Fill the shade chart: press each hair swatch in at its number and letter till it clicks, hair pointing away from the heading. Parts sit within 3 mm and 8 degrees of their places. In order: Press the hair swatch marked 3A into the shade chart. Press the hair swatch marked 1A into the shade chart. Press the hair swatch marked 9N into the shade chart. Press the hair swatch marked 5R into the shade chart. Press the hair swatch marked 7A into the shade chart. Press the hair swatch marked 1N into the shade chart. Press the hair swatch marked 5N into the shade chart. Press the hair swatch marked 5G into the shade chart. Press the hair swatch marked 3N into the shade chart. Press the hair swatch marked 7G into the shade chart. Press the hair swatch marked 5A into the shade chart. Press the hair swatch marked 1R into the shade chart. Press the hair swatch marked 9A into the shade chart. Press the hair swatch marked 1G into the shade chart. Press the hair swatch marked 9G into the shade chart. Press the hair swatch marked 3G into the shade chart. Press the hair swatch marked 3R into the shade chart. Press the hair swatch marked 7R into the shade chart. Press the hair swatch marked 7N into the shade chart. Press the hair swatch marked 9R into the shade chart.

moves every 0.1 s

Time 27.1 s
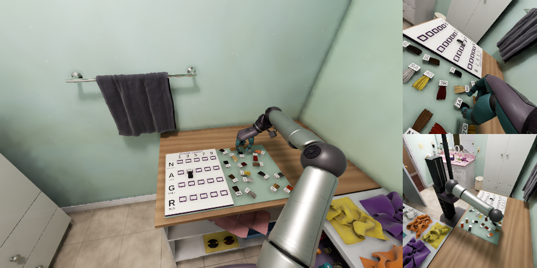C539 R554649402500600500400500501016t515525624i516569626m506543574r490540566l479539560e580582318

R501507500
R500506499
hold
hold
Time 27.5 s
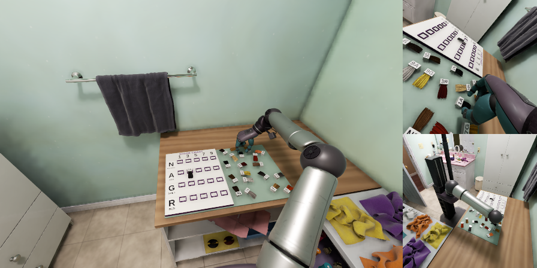C539 R554651402500600500400500501016t515525624i516569626m506543574r490540566l479539560e580583319

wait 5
R499499499
hold
hold
R499505496
R499511492
R499515492
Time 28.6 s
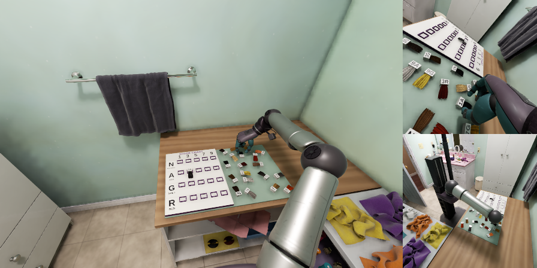C539 R554652401500600500400500501016t515525624i516569626m506543574r490540566l479539560e580582318

R499514493
R499511496
Rt500504500i500494499
R500503499
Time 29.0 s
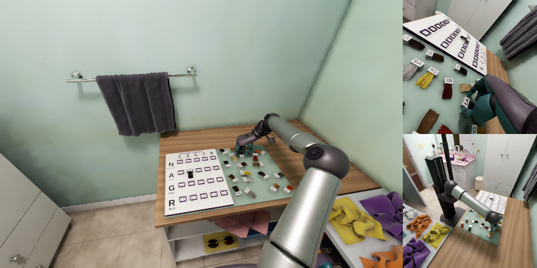C539 R554656400500600500400500501016t515525624i516569626m506543574r490540566l479539560e581583318

R500502499t500504500i500495500
Rt500503500i500496500
Rt500502500i500498500
Rt501507498i501493497m500501498r500501498l500500498
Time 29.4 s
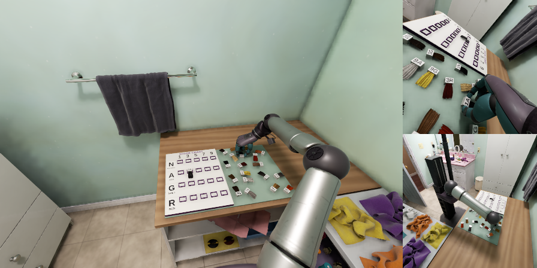C539 R554656400500600500400500501010t515529624i516564626m506543574r490540566l479539560e582583318

Rt501513496i502487495m500500497r500500497
Rt501514495i502486495m500500497l501500497
Rt501514496m500500497r500500497l501501497
R500498499m500500497r500500497
R500489499m500500497r500500497l500500498
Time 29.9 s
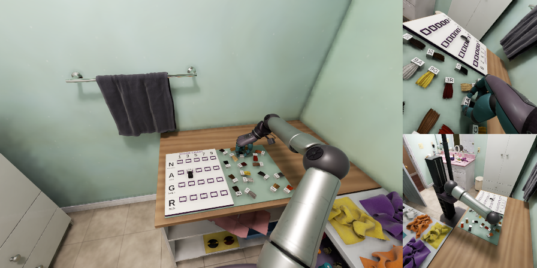C539 R554657399500600500400500501008t515530624i516563625m506544569r490540562l479540556e582583318

R498478498500501500500m500500497r500500497l500500498
R492468496500508500500
R483464493500517499500m500500497r500500497l500501498
R469467488500532499500
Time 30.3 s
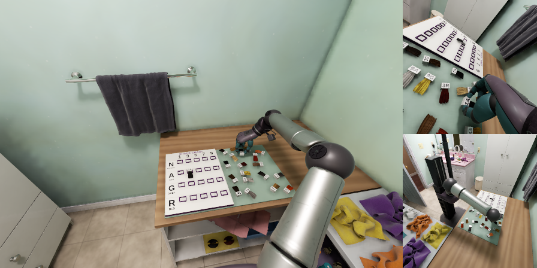C539 R553651399500600500400500505008t515530624i516563625m506544567r491540559l479540554e580578314

R455473483501546500500m500500497r499501498l500501498
R445482479501557500500
R442490476501562501500
R446496477501559501500m500501499r500501499l500501499
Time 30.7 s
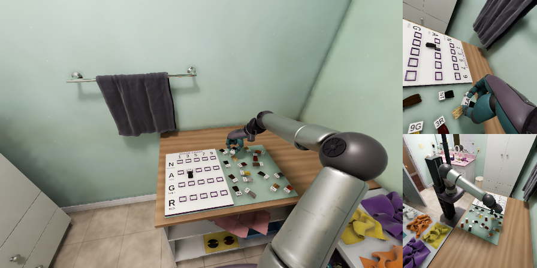C539 R537642394501600500418501557008t515530624i516563625m506544563r490541557l478541552e571558300

R451499479501554500500
R457499482501549500500
R461498484501543500500r500502499e432474476
R465497486502539501500e440482479
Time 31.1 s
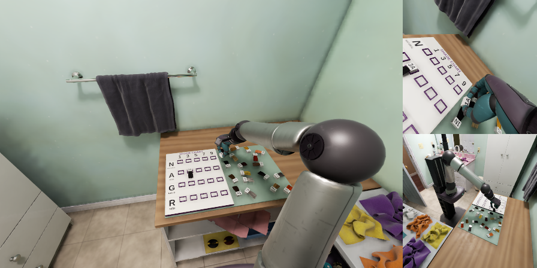C539 R523643388501600499459502591009t515530624i516563625m506545563r490542556l478542551e549545290

R467497487502535501500e447488482
R468497488501534501500e451492485
R468498488501534501500e453496487
R468498488501535500500e456498490
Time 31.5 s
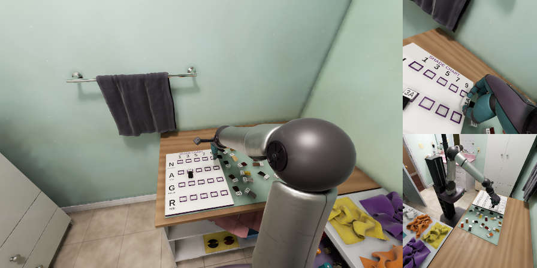C539 R513642384500600499495501600009t515530624i516563625m506545563r490543556l478542551e534542285

R467498488501535500500e459501493
R464497487501539500500
R457498485501546500500
R450499482501554500500
